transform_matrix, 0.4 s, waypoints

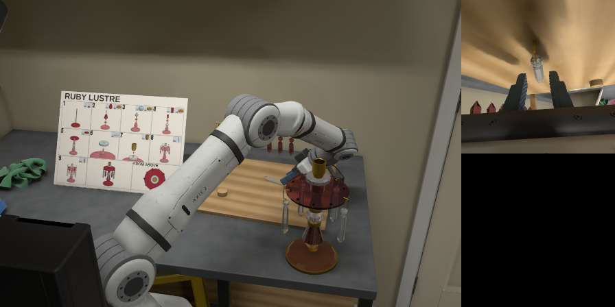R 664 -276 867, 27 65 -71, -93 38 -1, 30. Camera -516 -348 1607, 85 18 -49, 20 -98 -2
matrix: -0.264 -0.926 0.271 0.664 -0.658 0.378 0.651 -0.276 -0.705 -0.006 -0.709 0.867; gripper: 0.030

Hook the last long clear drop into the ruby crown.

matrix: -0.261 -0.927 0.270 0.671 -0.660 0.375 0.651 -0.260 -0.705 -0.008 -0.709 0.851
